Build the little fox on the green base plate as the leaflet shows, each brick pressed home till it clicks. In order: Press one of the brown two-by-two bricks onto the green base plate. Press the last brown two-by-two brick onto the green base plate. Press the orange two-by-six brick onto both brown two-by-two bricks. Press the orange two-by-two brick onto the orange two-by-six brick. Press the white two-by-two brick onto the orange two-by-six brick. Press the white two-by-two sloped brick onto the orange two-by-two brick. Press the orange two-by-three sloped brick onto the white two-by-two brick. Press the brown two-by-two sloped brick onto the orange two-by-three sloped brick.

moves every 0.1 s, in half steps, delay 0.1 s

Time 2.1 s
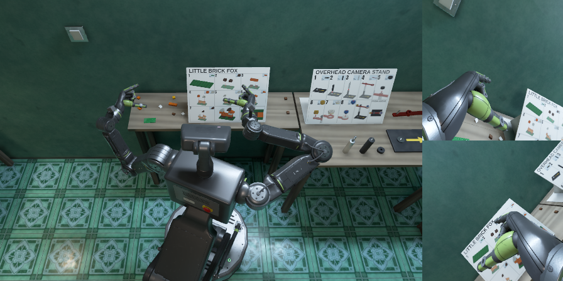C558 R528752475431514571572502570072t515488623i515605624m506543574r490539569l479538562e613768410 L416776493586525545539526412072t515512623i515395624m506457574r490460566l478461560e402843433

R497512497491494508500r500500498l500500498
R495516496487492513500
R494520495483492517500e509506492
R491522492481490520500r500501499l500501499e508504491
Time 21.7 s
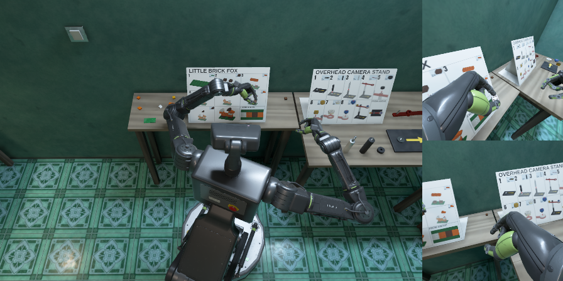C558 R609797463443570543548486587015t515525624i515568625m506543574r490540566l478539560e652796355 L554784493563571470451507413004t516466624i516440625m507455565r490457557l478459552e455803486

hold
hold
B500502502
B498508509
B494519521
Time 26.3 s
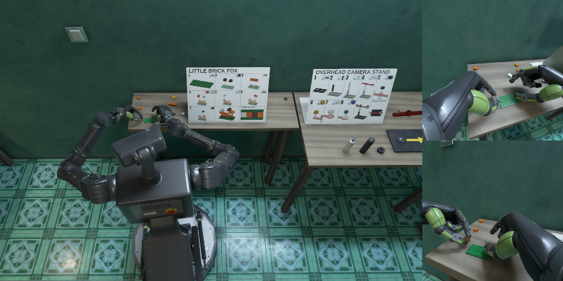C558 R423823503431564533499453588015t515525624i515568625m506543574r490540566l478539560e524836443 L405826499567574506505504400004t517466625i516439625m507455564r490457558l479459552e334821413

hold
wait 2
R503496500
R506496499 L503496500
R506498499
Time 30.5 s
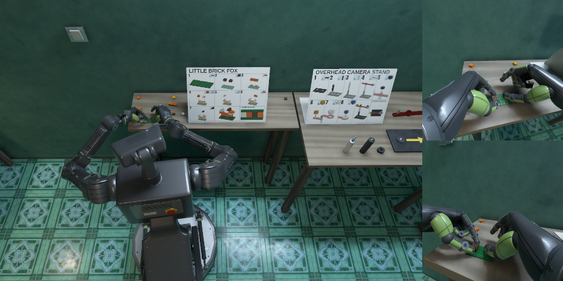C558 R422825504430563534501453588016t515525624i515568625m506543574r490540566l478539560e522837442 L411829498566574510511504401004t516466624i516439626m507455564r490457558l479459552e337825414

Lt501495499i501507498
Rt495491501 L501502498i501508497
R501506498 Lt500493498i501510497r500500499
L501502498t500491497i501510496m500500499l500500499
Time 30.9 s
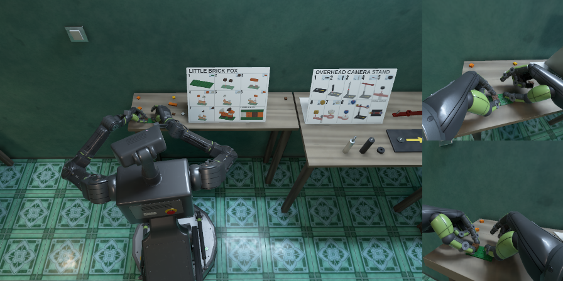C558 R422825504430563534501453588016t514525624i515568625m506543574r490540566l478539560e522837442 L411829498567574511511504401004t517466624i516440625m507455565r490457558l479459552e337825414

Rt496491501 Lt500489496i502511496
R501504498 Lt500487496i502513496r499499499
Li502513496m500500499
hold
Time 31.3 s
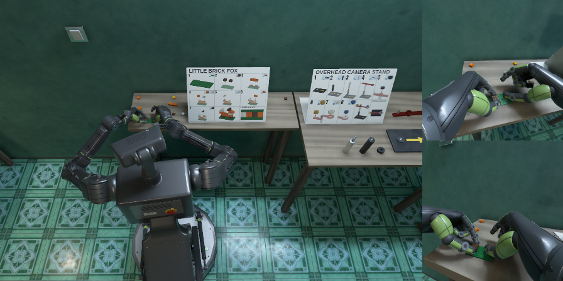C558 R422825504430563534501453588016t514525625i515568625m506543574r490540566l478539560e522837442 L411829498567574511511504401003t518466624i516440625m507455564r490457557l478459551e337825414

L504502498r500500499
Rt497492500 L508500496t499487496
L507500495
L498500496
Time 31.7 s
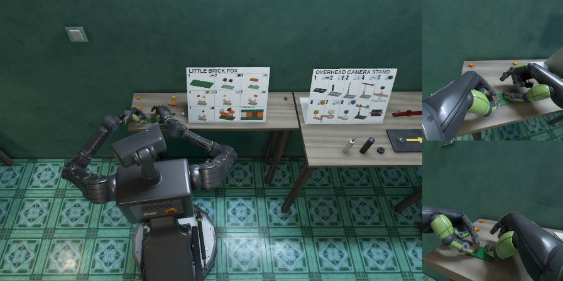C558 R422825504430563534501453588016t514524625i515568625m506543574r490540566l478539560e522837442 L412829498566574511511504401003t516466624i516440625m507455563r490457556l478459551e337825414

Rt498493501 L498502499
L506500499
L504500501
L497500500
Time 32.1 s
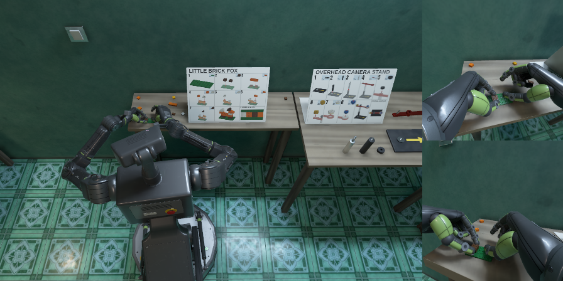C558 R422825504430563534501453588016t515524625i515568625m506543574r490540566l478539560e522837442 L412829498566574510511504401003t516466624i516440625m507455563r490457556l478459551e337825414

Rt498494500 L500502500
L506500499
L504500501
L499500502
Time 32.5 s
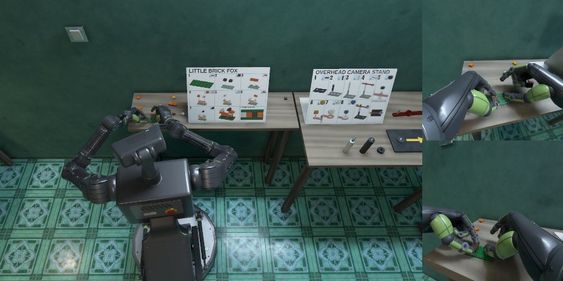C558 R422825504430563534501453588016t515524624i515568625m506543574r490540566l478539560e522837442 L412829498566574510511504401003t516466624i516440625m507455563r490457556l478459551e337825414

R501504498 L499502502
Rt498495501 L506500502500498500500
L504500501
R501506498 L499500502
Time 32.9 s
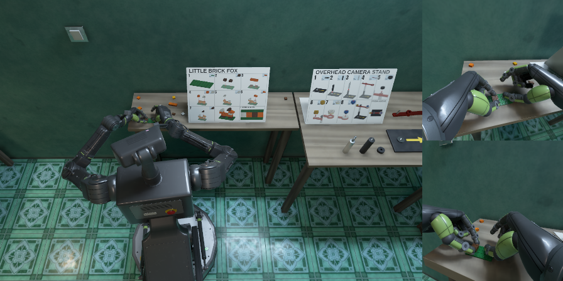C558 R422825504430563534501453588016t515525624i515568625m506543574r490540566l478539560e522837442 L412829498567574511512504401003t516466624i516441625m507455563r490457556l478459551e338825414

L494502501
hold
R498504499
L499500502
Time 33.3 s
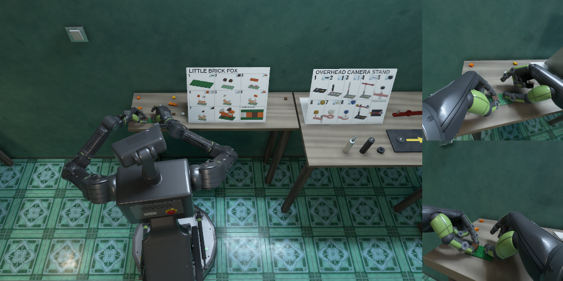C558 R422825504430563534501453588015t515525624i515568625m506543574r490540566l478539560e523837442 L411829498567574511512504401004t517467624i516441625m507455563r490457556l478459551e337825414

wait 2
L498498499t500491497i501508497
L500498497500500503500t500498499i500502499
L501496498497500516500t500502500i500499500
L506492499496498530500t500504500i500497500
L506488499496498539500
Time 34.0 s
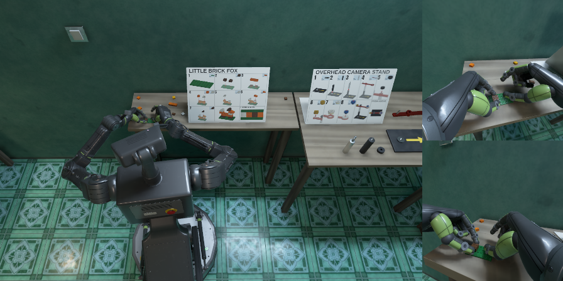C558 R422825504430563534501453588015t515525624i515568625m506543574r490540566l478539560e522837442 L411829498561579510511503401006t517468624i516439625m507455563r490457556l478459551e338823418

L506484499496498539500
Rt497494500 L508480499496500539500t499501500i499499500m500501504r500502503l500501502
L511480499496500536500t499501500i499499500r500503504l501502505
L506486499498500522500i500499500m500502505r500502506l500501504
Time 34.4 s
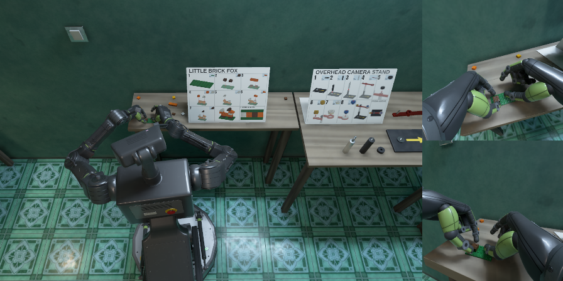C558 R422825504430563534501453588016t515525624i515568625m506543574r490540566l478539560e522837442 L411827498539592508512504401009t516470624i515437625m507456564r490458557l478459552e342817425

R501504498 L501494498i500499500m500500506
Rt496495501 L501498498499500502500l500500502
Lm499499504r500500502
Lr500500502
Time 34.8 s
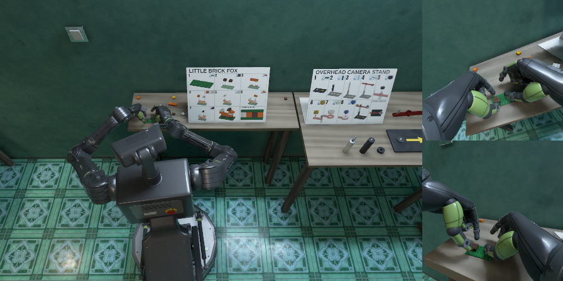C558 R422825504430563534501453588016t515525624i515568625m506543574r490540566l478539560e522837442 L412826498530595506511503401010t516471624i515435625m507457571r490460562l478460556e344814430

Lt499496500i500504500m500500503r500500503l501501503
L500498500501500498500m500500502
Lt499496500i500504500r500500502
Lt500496500i500504500
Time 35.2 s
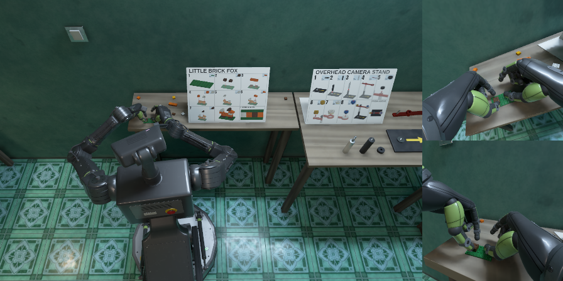C558 R422825504430563534501453588016t515525624i515568625m506543574r490540566l478539560e522837442 L412826498530595507511503401005t515468624i515438625m506457574r490460566l479461559e344814429

Lt500496500i500504500
Lt500496500i500505500
Lt500496500i501505500
Lt500496500i501505500
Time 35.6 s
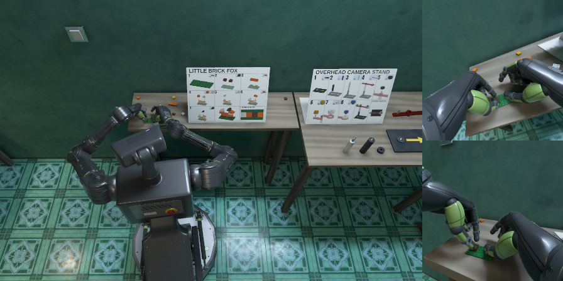C558 R422825504430563534501453588016t515525624i515568625m506543574r490540566l478539560e522837442 L412826498531595507511503401000t515464624i516443625m506457574r490460566l479461560e344814429

Lt500496500i501505500
L501504496t500496500
L501510496t500498499i500503499
L501512496t501488496i502513495m500500498r500500498l500499499
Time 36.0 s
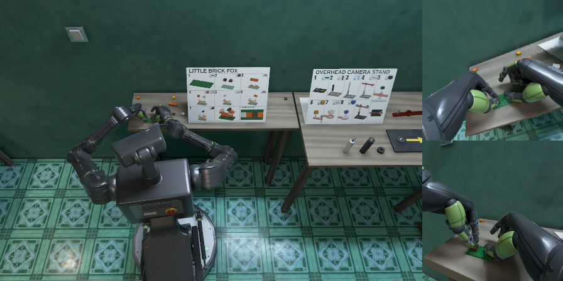C558 R422825504430563534501453588016t515525624i515568625m506543574r490540566l478539560e522837442 L412826498531595507511504401000t515460625i517447626m506457574r490460566l479461560e344815429

L498516496t502479492i504522491m500500497r500500497l501500497
L499520494t503471487i506530485m500500497
Rt496495500 L499522494m500500497r500500497l501500497
Lm500500497r500500497
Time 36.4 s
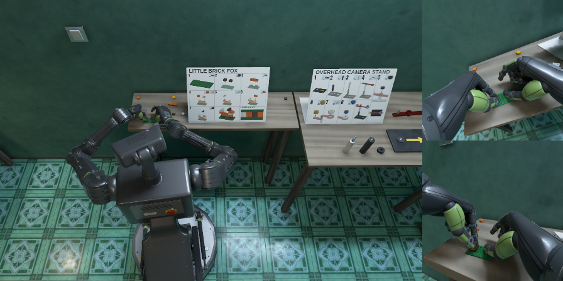C558 R422825504430563534501453588015t515525624i515568625m506543574r490540566l478539560e522837442 L412827498531595508511505401000t515458624i516448626m506456571r490460564l479461557e344815428

R500506500 L500522497m500500497l500500498
Lm500500497r500500497l500500498
Rt496495501
Lm500500497r500499497l500499498
L499528494
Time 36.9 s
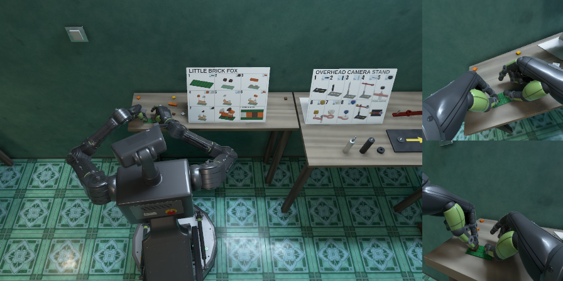C558 R422825504430563534501453588015t515526624i515568625m506543574r490540566l478539560e522837442 L412827498531595508511505401000t516458624i517447626m506456567r490460559l479461554e343815428

L499534494m500500497r500499498l500499498
L499538494
L501540496
Rt496494500 L499544494m500499499r500499499l500499499
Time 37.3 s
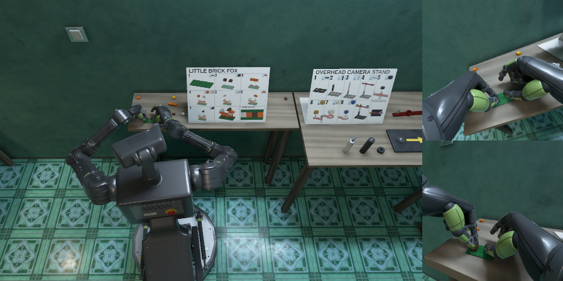C558 R422825504430563535501452588015t515526624i515568625m506543574r490540566l478539560e522837442 L412827498532594510512506401000t516458624i517447626m506456564r490459557l478460552e343816427

L497544495
R502508501t497493500 L498546493
Rt497493501 L498546493r499499499
L498548493
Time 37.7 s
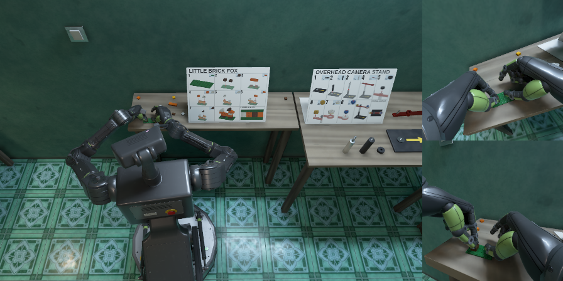C558 R422825503430563535501452588014t515526624i515568625m506543574r490540566l478539560e522838442 L412827497532594510511507401000t516457624i517447626m506455563r490458556l478459551e343816427

R500506503 L499548494
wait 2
Rt496492501 L499520494t502477489i505527487m500500501r500500501l500500501
L499496494t500493495i501509496m500501505r500500503l501501503
L499486494t499512500i499491500m500499507r500502508l501502507
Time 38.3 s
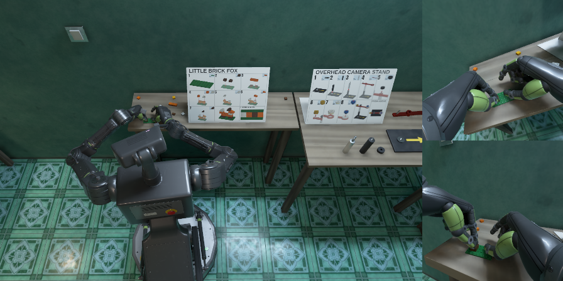C558 R422825504430563534501453588015t516526624i515568625m506543574r490540566l478539560e522838442 L412827497531595509511505401000t516457624i517446626m506455563r490458556l478459551e343816427

L500480497500500500500t499518501i499485500m500501509r500501506l501501505
R500500500 L498478499509500492500i499485500m500502505r500501503l500501502
R500490500 L494480501518502484500m500501504r500500502l500500502
R504482498t495494500 L486486507525504479500t500503500r500500502
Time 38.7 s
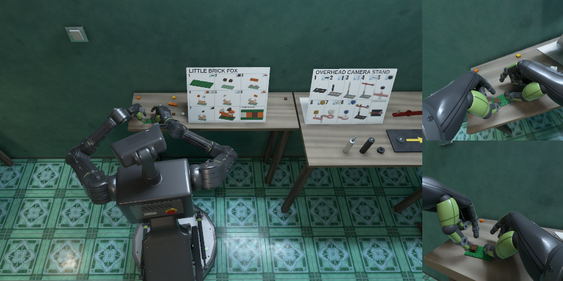C558 R422824504430563534501453588018t514523625i515568625m506543574r490540566l478539560e522837443 L411823497536592513511510401014t515474625i516432626m506457573r490459563l478461557e341816426

R510474498500502500500 L481494513525504479500
R522456495493508502500t501502499 L481500513525504479500r500500502l501500501
R536440488485516503500t503506499 L485502511525506479500
R555428481479520503500e510468526 L494506508527508480500r500501501
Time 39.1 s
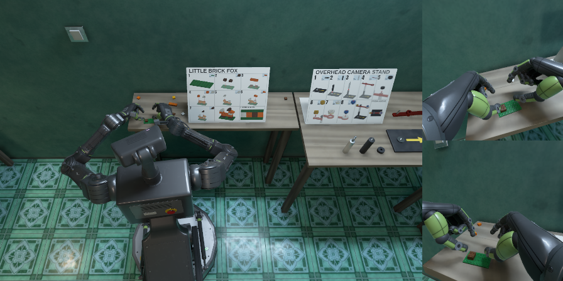C558 R425818503431564535505456590020t512520625i515568625m506543574r490540566l478539560e523835444 L408822500548583526511524404016t515475624i515431626m506457574r490459565l479461559e337821418

R572426476478520505500t502504500e521460525 L500510503525508482500
R589430478479520506500e534462515 L504510501524508481500
R596440481481520505500e540466508 L506508499523508482500
R604450488482520506500e551468498 L501504498515504489500
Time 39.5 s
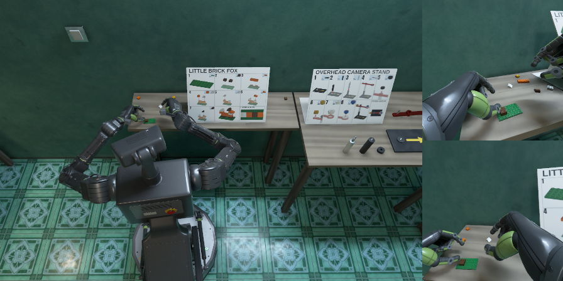C558 R441803499434567535520471594015t514525624i515568625m506543574r490540566l478539560e527828448 L409824502561570537509540409016t515475624i515431626m506457574r490460566l479461559e335827408

R607458490481520507500e559470489 L500500497507502495500
R611466491481520507500e562472481
R612470494484520507500e564476473
R610476495485520508500e563478464
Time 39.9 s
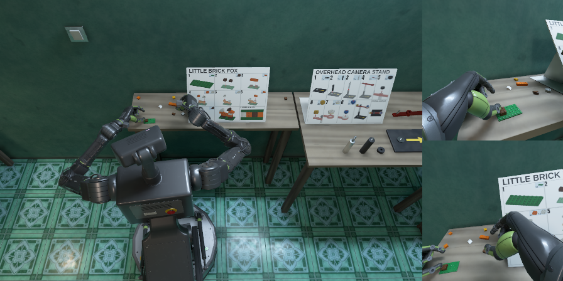C558 R464795497435568535535485593015t515526624i515568625m506543574r490540566l478539560e538822446 L409824502564566539509544411016t515475624i515431626m506457574r490460566l479461559e335829405

R612478497485520508500
R615480496486520507500 L501498498
R611484498488520508500
R612486500489522507500
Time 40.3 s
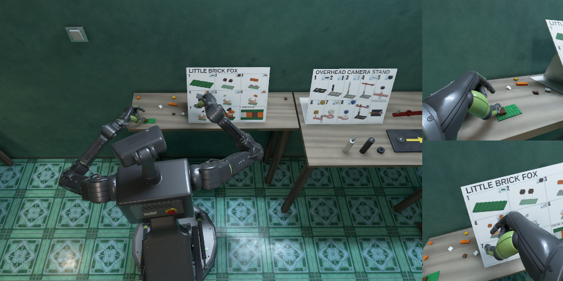C558 R489791496437568538549497587015t515526624i515568625m506543574r490540566l478539560e552818437 L409824502564566539509544411016t515475624i515431626m506457574r490460566l479461559e335829405

R611488501489522507500
R611490501491522505500
R611492504492520506500
R610494505493520505500
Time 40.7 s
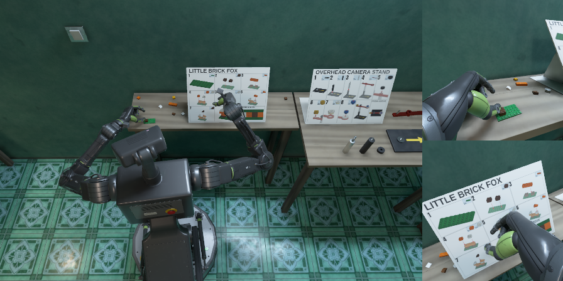C558 R513789497439567542562506578015t515526624i515568625m506543574r490540566l478539560e562815426 L409824502564566539509544411016t515475624i515431626m506457574r490460566l479461559e335829405

R610498505495522503500
R607500506495522503500
R607502509495522503500
R606504510496520502500
